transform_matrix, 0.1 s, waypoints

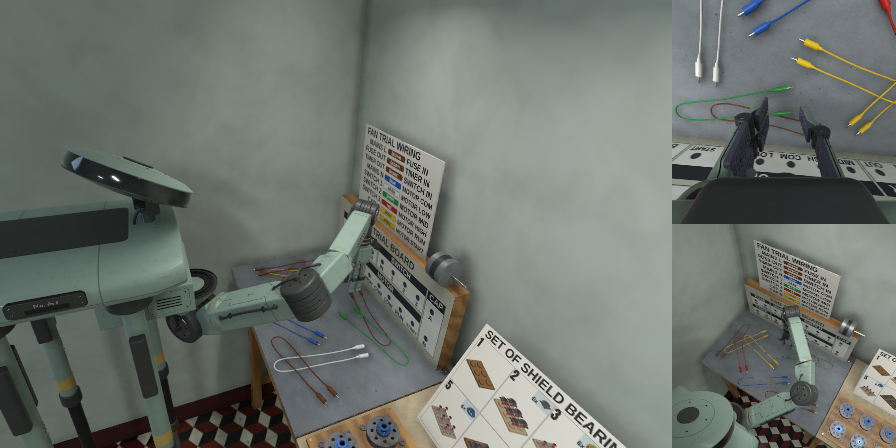R 699 0 137, -13 -1 -99, -10 99 0, 40. Base. Camera 185 -874 867, 40 79 -46, 90 -42 7
matrix: -0.986 -0.104 -0.128 0.699 -0.103 0.995 -0.013 0.000 0.129 0.000 -0.992 0.137; gripper: 0.040
base: 0.000 0.000 0.000

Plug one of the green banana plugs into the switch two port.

matrix: -0.988 0.087 -0.129 0.705 0.086 0.996 0.013 0.000 0.129 0.002 -0.992 0.134
